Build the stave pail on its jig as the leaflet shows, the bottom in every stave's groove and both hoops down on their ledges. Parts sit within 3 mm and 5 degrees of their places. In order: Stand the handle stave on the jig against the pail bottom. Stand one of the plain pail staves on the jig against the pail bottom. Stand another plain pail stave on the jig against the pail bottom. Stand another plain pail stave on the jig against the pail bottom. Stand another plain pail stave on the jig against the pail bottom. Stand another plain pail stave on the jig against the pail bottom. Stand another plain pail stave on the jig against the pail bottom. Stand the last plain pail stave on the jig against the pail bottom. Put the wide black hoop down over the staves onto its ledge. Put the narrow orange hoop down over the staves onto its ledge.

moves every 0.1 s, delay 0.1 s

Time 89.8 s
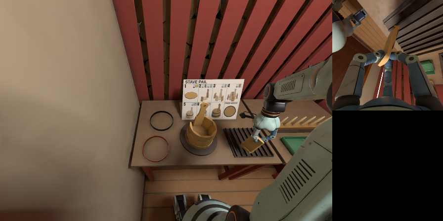C549 R611628315514595472588501548009t500483647i508506644m492506644e567516272

R445501492500474501500
R445500492499474501500
R445501491499475501500
R444501491500475501500
R444501489500475501500
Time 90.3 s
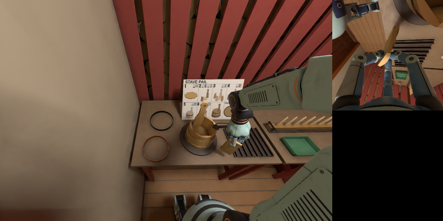C549 R581628310526595482554501584009t500483647i508506644m492506644e554510258

R445502488500474501500t500515493
R445503492500474501500
R445503499499475501500
R446502508499475501500
R447502518500475502500
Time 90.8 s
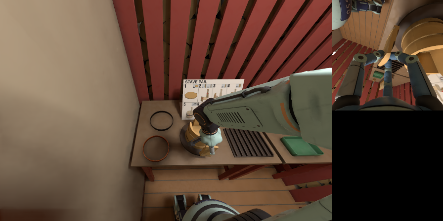C549 R550629306532595496508501600009t500483647i508506644m492506644e550508251

R450503527500475502500
R456503534500474501500
R463503541500474501500
R471502547500475501500
R481502553500476501500
